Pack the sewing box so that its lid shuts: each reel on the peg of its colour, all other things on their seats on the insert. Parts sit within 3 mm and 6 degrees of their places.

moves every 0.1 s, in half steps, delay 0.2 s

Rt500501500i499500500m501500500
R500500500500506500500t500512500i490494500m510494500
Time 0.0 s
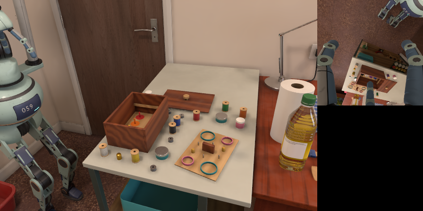C531 R362568456499600500546500589142t500418647i571541647m429541647e314486524

R500500500500516500500
R500500500500518498500t500511499i491495499m509495499
R500500500500516498500t500507499i491495499m509495499
R500500500500512500500t500506500i490495500m510495500
Rt500505500i490494500m510494500
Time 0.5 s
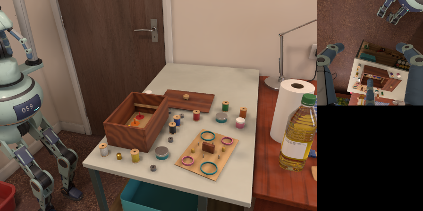C531 R363568456500600500555500584122t500431647i560534647m440534647e314486524

Rt500506500i489494500m511494500
Rt500507500i490494500m510494500
Rt500508500i490494500m510494500
Rt500508500i490494500m510494500
Rt500508500i490494500m510494500
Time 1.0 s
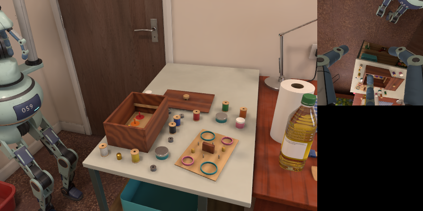C531 R363568456500600500558500582095t500440646i546527647m454527647e314486524

Rt500509500i490494500m510494500
Rt500510500i490494500m510494500
Rt500512500i496497500m504497500 B503502501
Rt500512500i496497500m504497500 B510507503
Rt500512500i497498500m503498500 B519513505
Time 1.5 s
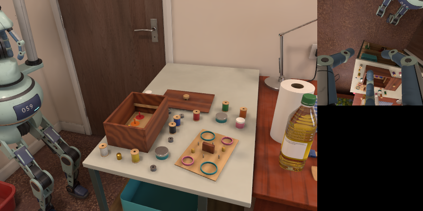C531 R362568456500600500558500582065t500453647i532518647m468518647e314486524

Rt500504499i492496498m508496498 B528519507
Rt500501500i499500500m501500500 B536523509
Rt500506499i493496498m507496498 B543528512
Rt500518495i482490492m518490492 B547531513
Rt500501500i501500500m499500500 B550534514
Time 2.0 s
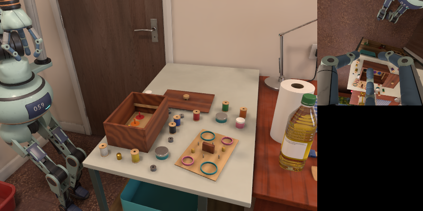C531 R377568459500600500556500583045t500465646i525514646m475514646e328486526

Rt500497501i507504502m493504502 B552536514
Rt500492503 B553536515
B552535514
B550534514
B546531512
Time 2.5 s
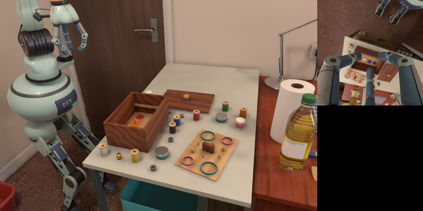C531 R418568468500600500551500586044t500469646i526515646m474515646e360486531

B540527511
B534523509
B526517507
B517511505
B508505503
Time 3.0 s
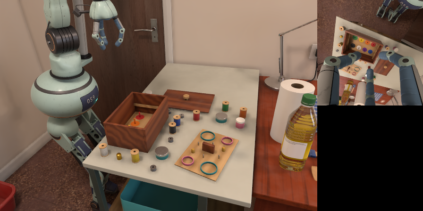C531 R447568475500600500548501588046t500469647i527515646m473515646e388486537

hold
hold
hold
hold
hold
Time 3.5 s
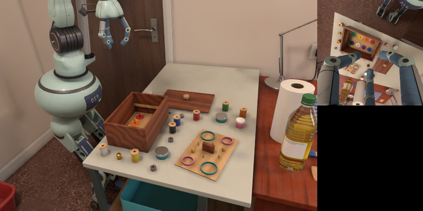C531 R451568476500600500547500588046t500469647i527515646m473515646e394486538

R500492500e500492500
R500476500e500476500
R504462499e500460498
R504464497500500500500e500454498
R502474498e500464498
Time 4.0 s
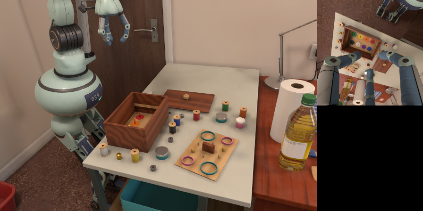C531 R451564477500600500547500588046t500469647i527515646m473515646e393484538

R498494500e500484498
hold
R494500503
hold
hold
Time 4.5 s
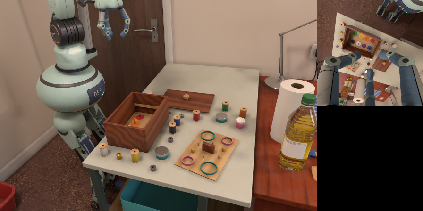C531 R451561476500600500547500588046t500469647i527515646m473515646e394477537

R526524498502516502500
R548550497507534505500
R566570495509546507500
R574578496509554507500
R576580497507556507500
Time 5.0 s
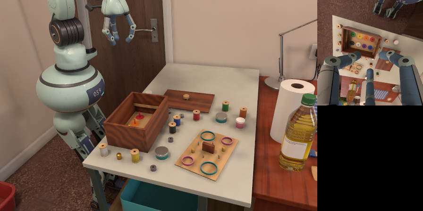C531 R457567476498600503561499579046t500469647i527515646m473515646e398478533

R576582497507556507500
R578582495507556509500
R578582495507556509500
R576582497506556511500
R576582497506556511500
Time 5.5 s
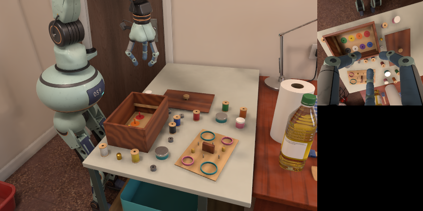C531 R478589475492599512592502539046t500469647i527515646m473515646e420486516

R576582495506554511500
R576582495504554514500
R578584495504556516500
R576580495502554516500
R576582495502554516500
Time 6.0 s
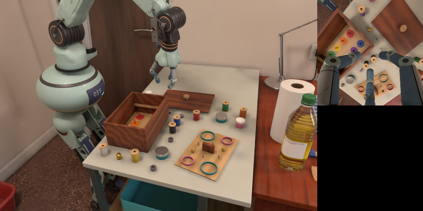C531 R499611475488597522598515488046t500469647i527515646m473515646e443504503

R576582495503554518500
R576580495503552518500
R570574496501548518500
R554558496500538514500
R538540497499526508500
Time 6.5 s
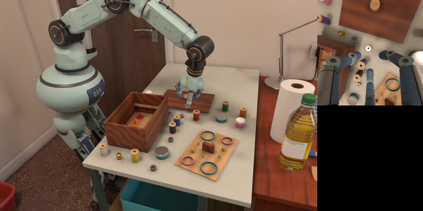C531 R519633474484594531577532444046t500469647i527515646m473515646e461534495

R520518497501514504500
R508506499
hold
hold
R504516499
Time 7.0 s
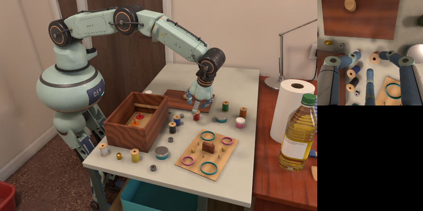C531 R526641473483593534564537432046t500469647i527515646m473515646e467553493

R508532497t500505500i496498500m504498500
R508538497
R504530499498500498500t500505500
R500518502t500505500i496498500m504498500
R500506500t500505500
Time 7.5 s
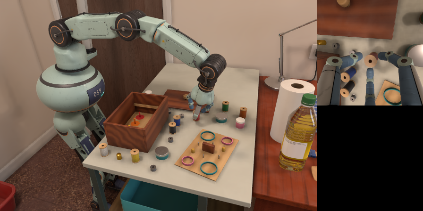C531 R528647473483593534564536432039t500473647i524514646m476514646e468558492

Rt500505500i497498500m503498500
Rt500505500i496498500m504498500
Rt500505500
Rt500501500i499499500m501499500
R500494500t500503498i496497498m504497498
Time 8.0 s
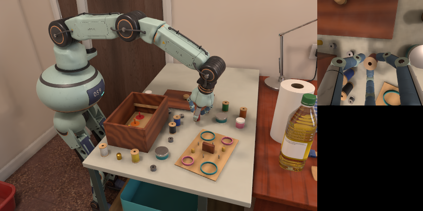C531 R528648473483593533564535432029t500480647i520512646m480512646e468559493

R500472500t500507497i491495496m509495496
R500444500t500510495i488493494m512493494
R498418500t500509496
R492406501
R470412504500504500500t500507497
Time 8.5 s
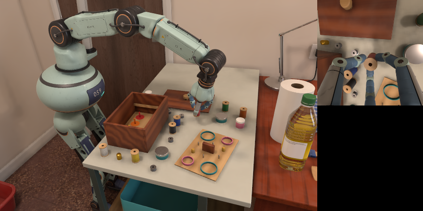C531 R528640473483593533564535432025t500482646i519511646m481511646e468555493

R447422508498508500500m512493494
R424440509498512500500i488495495
R411464511496514499500
R403482512496514499500
R401494514496516501500
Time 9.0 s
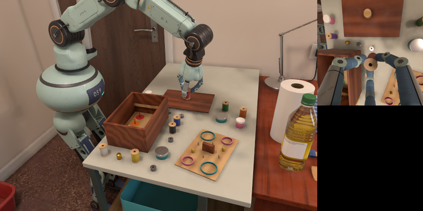C531 R514620475487594532560534427025t500482646i519511646m481511646e459528496

R401502514496516501500
R399504512496516501500
R399504514496514501500
R401504514496514501500
R407502513496514501500m512494494
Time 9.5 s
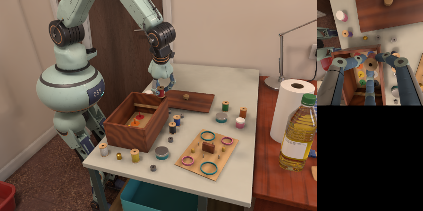C531 R488620478493595530549529418025t500482646i519511646m481511646e442505500

R415502512496514503500
R432502508496510503500
R454502504498506500500
R476502503
hold
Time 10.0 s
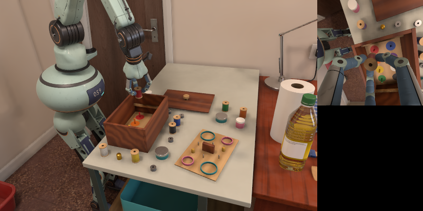C531 R465620481497596527539526412025t500482646i519511646m481511646e429495504

R500500500500500502500
Rm513495495
hold
R502502500
R507518503
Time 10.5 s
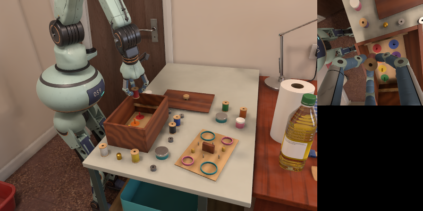C531 R464621482496596527538526411025t500482646i519511646m481511646e428494504

R509540505
R507562503
R504572501
R500564502
R500550500
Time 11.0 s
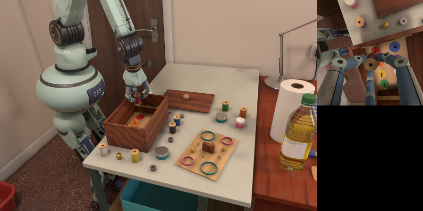C531 R465631482496596527538527411025t500482646i519511646m481512646e432498501

R498538500
R500528500
R500516500
Rt500506498i487496495m513494494
hold
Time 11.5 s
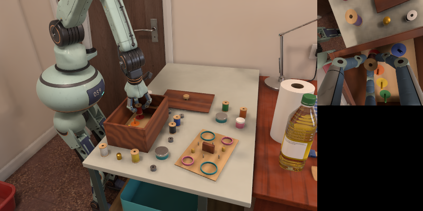C531 R465642482496596527538527412025t500482646i519511646m481512646e439506495

hold
hold
R500510500
R500520500
R500522500
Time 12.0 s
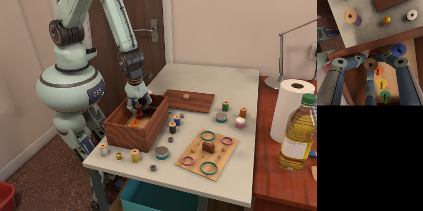C531 R465642482496596527538526411025t500482646i519512646m481512646e439506495

R500518500t500504498i491496496m510495495
Rt500501500i497499499m504498499
R500504500t500499500i501501500m499501500
R500500498t500497500i502502500m498502500
hold
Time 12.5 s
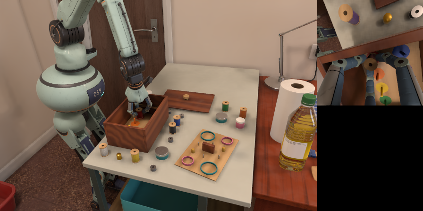C531 R465647482496596527538526411026t500482646i519512646m481512646e441509493

Ri501501500m499501500
R500494500t500498500m499501500
R500466502t500498500m499500500
R502436500t500498500
R510414497500504500500t500497500
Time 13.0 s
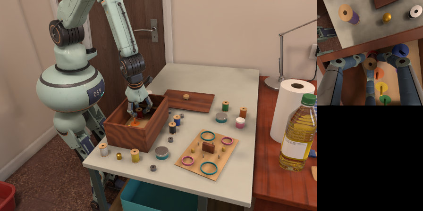C531 R465646482496596527538526411031t500479646i521513646m479513646e441509493

R521402491502508502500t500492500i505502500m496502500
R546412479505514503500m495502500
R570432468507520505500i505502500
R587458461507526505500
R595478458507528505500
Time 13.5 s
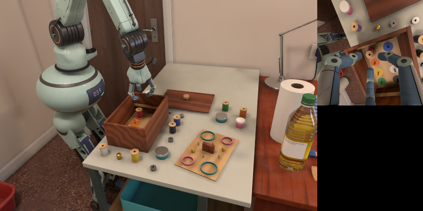C531 R472623479497596529531528409042t500471646i525515646m475515646e433498501

R599496456509530505500
R595514456509530505500
R583538462507526505500
R566558470505520503500
R542574484502514502500
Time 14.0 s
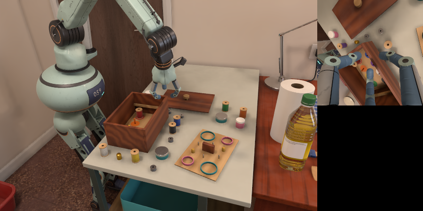C531 R497620468500593536504536407045t500470646i526516646m473515646e443510494

R521584491
R506572497
R502550500500502498500
R500526500
hold
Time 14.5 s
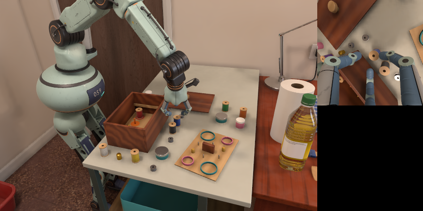C531 R505639465501593537496538407045t500470646i526516646m473515646e452528486

R498502500
hold
R500502500
R502516502500498500500
R503532504t500504500i497498500m504498500
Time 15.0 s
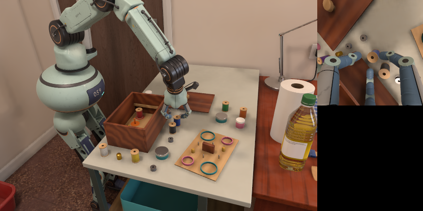C531 R505641465502593537495537407045t500470646i526516646m473515646e453530486

R500538502
R500530500
R500518500t500504500i497498500m504498500
Ri497498500m504498500
Rt500504500i497498500m504498500
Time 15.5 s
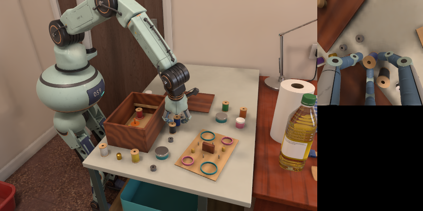C531 R506648465501593538496538407038t500474646i524514646m477513646e455535485

R500500500t500504500i497498500m504498500
Ri497498500m504498500
Rt500504500i497498500m504498500
R500494500t500502500i497498499m503498499
R500468500t500505497i492496496m507496496
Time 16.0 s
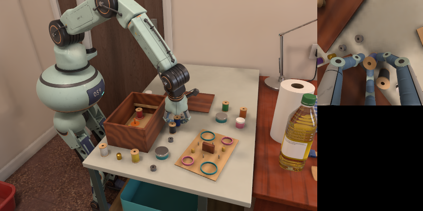C531 R506649465502593537496538407029t500478646i521512647m481511647e455535485

R500434500t500508496i488493494m512493494
R500408500
R498398500500502500500m511495495
R490398503500512500500
R483408508498522500500
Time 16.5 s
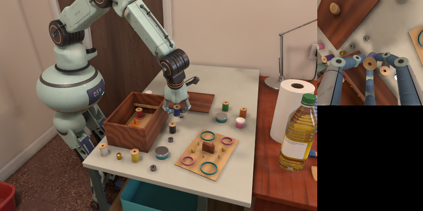C531 R506633465502593537496537407025t500480645i520511646m483509646e452527487

R477438511498530502500
R473468512498534502500
R473490512498538502500
R473502512496536503500
R471506512496536503500
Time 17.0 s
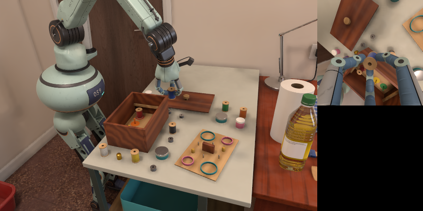C531 R500616468510594534473535410025t500480645i520511646m483509646e442510494

R471504512496536503500
R472504514496538503500
R472506514496538503500i488495495m512496495
R472506514498536502500
R473506512498536502500
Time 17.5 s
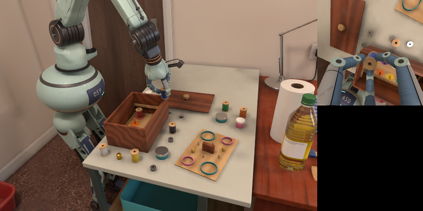C531 R493618471519595525442531424025t500480645i520511646m483509646e436501499

R473506512497536505500
R472506514497536505500
R474506514498536502500
R475504512498534502500
R479504509499526504500
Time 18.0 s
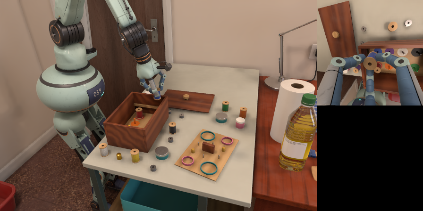C531 R486619474524596515419528448025t500480645i520511646m483510646e430495504

R487502508498518502500
R494502503
R498500500500502500500
hold
R500500500
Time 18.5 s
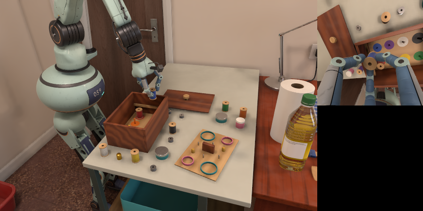C531 R482620476525596510411527463025t500480645i520511646m483510646e428493507

R500504500
R500520502500506498500
R501540504500510498500
R498562502500508498500t500506498m512497495
R498574500
R498570500
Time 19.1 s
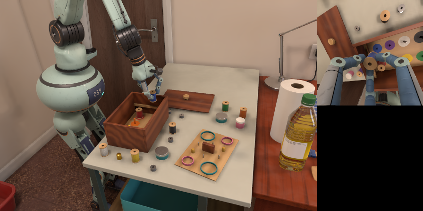C531 R482623476526596509410528466025t500480645i520511646m483510646e430494505

R500554500
R500540500
R498530500
R500516500
hold
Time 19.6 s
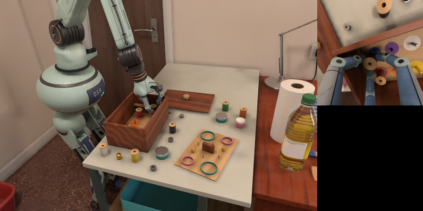C531 R482640476527596509410528468025t500481646i520511646m483510646e438504498

hold
hold
hold
R500510500i487495494
R498522500500500502500
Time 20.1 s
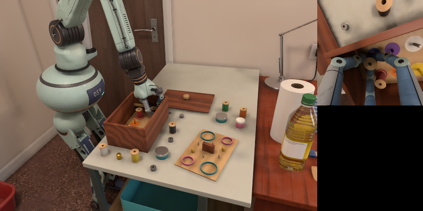C531 R482643476527596509410529468025t500481646i520511646m483510646e439505497

R498524500
R498518500t500504498i490496496m509497496
R498510500t500501500i497499499m503499499
Rt500499500i501501500m499501500
R498502500t500499500i502502500m498502500
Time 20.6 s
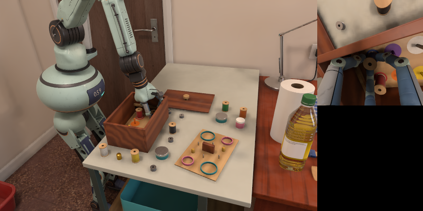C531 R482647476526596509410528468025t500480646i520511646m483510646e441508495

hold
hold
R498494500t500499499i501501500m498501500
R500468500i499500500m499501500
R502436500i499500500
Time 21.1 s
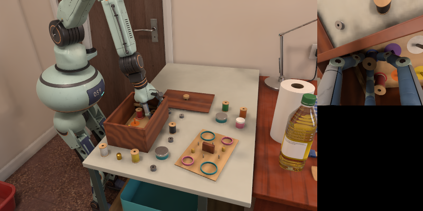C531 R482648476526596509410528468030t500478646i522512646m481511646e441508495

R502408500500500498500t500499500m498501500
R508398501500498498500t500493501i505503501m494504501
R533410505502492500500t500493501m494503501
R562428509502486502500t500494501
R587464512502480502500m497501500
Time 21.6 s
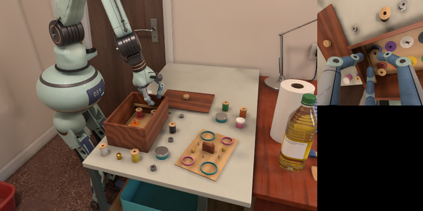C531 R483627477527596509410529467037t500474646i523513646m477514646e432497503

R601498514502476500500
R607520517504474497500t500499500
R605530517504474497500
R601536516503476495500
R601538516503476495500
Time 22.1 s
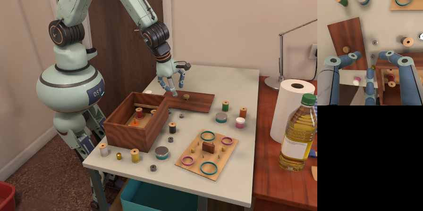C531 R508623480524596516419528449045t500469646i526515647m473515647e440501505

R601536516503476495500
R601536516503476493500
R603538516503476493500
R603538516503476493500
R599536514503476493500
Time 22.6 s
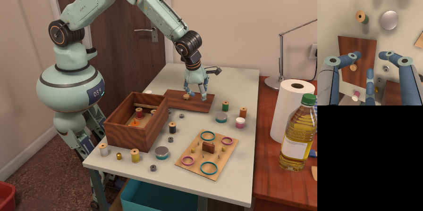C531 R532631484521595523431531435046t500469646i526515647m473515647e458521502

R591534515503478493500
R572528512503484493500
R552520509503488495500
R525508503
hold
